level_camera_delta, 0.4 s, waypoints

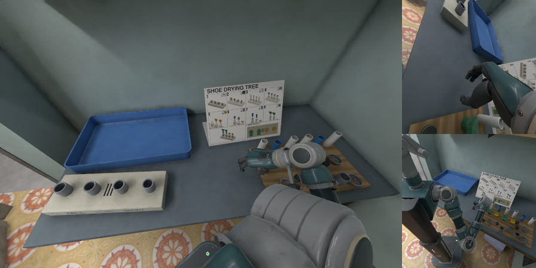R 201 536 281, 4 99 15, -94 -2 35, 45, tips 15 17 124, 24 77 126, 6 77 125, -9 40 66, -21 39 60. Base. Head -37 48. Camera 1453, 0 75 67, 100 0 0

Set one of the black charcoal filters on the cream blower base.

R605491445506503497501t500498500i500500500m500500500r500500500l500500500
